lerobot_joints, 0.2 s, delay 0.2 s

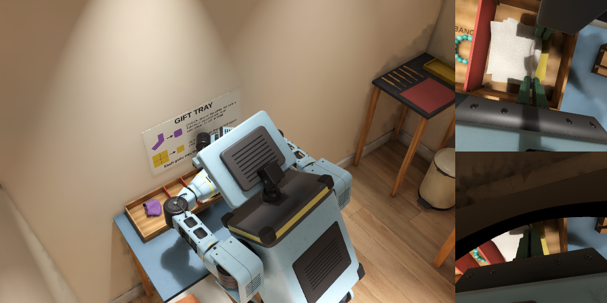R joints 113 17 -87 65 -94 87 -122, 618 -99 47, -3 5 -100, -17 -98 -4, 3. L joints 115 1 -96 88 63 -83 81, 520 -82 46, 37 -2 -93, -16 -99 -5, 7. Torso joints 359. Base. Camera -432 709 1623, 50 -46 -73, -69 -72 -3
{"right_j1.pos": 112.9, "right_j2.pos": 16.5, "right_j3.pos": -86.5, "right_j4.pos": 64.7, "right_j5.pos": -93.9, "right_j6.pos": 87.1, "right_j7.pos": -122.3, "right_grip.pos": 2, "left_j1.pos": 114.8, "left_j2.pos": 0.5, "left_j3.pos": -95.8, "left_j4.pos": 88.0, "left_j5.pos": 62.8, "left_j6.pos": -82.8, "left_j7.pos": 80.9, "left_grip.pos": 7, "t1.pos": 359.2, "forward.pos": 0.0, "left.pos": 0.0, "turn_left.pos": 0.0}

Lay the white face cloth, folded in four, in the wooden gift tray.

{"right_j1.pos": 112.1, "right_j2.pos": 19.0, "right_j3.pos": -87.6, "right_j4.pos": 66.6, "right_j5.pos": -94.7, "right_j6.pos": 87.2, "right_j7.pos": -123.0, "right_grip.pos": 21, "left_j1.pos": 112.5, "left_j2.pos": -1.9, "left_j3.pos": -95.6, "left_j4.pos": 85.1, "left_j5.pos": 61.3, "left_j6.pos": -80.3, "left_j7.pos": 80.8, "left_grip.pos": 21, "t1.pos": 359.3, "forward.pos": 0.0, "left.pos": 0.1, "turn_left.pos": 0.0}
